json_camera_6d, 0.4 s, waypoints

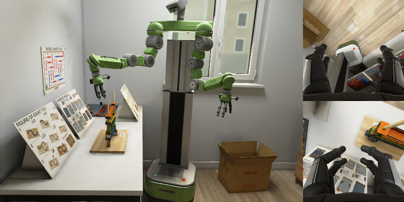R -357 -33 1573, 13 94 32, 41 25 -88, 36, tips 18 -26 146, 18 26 147, -18 26 147, -18 -26 147. L 538 90 1643, -4 97 22, -63 15 -76, 126, tips 18 74 147, 18 -74 147, -18 -74 147, -18 74 147. Base. Camera 1350, 4 -97 -22
{"right": {"position": [-0.357, -0.033, 1.573], "rotation": [0.903, -0.248, 0.350, 0.408, 0.247, -0.879], "gripper": 0.036, "thumb": [0.018, -0.026, 0.146], "index": [0.018, 0.026, 0.147], "middle": [-0.018, 0.026, 0.147], "ring": [-0.018, -0.026, 0.147]}, "left": {"position": [0.538, 0.090, 1.643], "rotation": [0.777, 0.166, -0.607, -0.629, 0.150, -0.763], "gripper": 0.126, "thumb": [0.018, 0.074, 0.147], "index": [0.018, -0.074, 0.147], "middle": [-0.018, -0.074, 0.147], "ring": [-0.018, 0.074, 0.147]}, "base": [0.000, 0.000, 0.000]}

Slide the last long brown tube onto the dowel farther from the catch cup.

{"right": {"position": [-0.403, -0.038, 1.667], "rotation": [0.940, -0.188, -0.284, -0.239, 0.229, -0.944], "gripper": 0.036, "thumb": [0.018, -0.026, 0.147], "index": [0.018, 0.026, 0.147], "middle": [-0.018, 0.025, 0.146], "ring": [-0.018, -0.026, 0.146]}, "left": {"position": [0.539, 0.090, 1.644], "rotation": [0.777, 0.166, -0.607, -0.629, 0.150, -0.763], "gripper": 0.126, "thumb": [0.018, 0.074, 0.147], "index": [0.018, -0.074, 0.147], "middle": [-0.018, -0.074, 0.147], "ring": [-0.018, 0.074, 0.147]}, "base": [-0.001, 0.000, 0.000]}
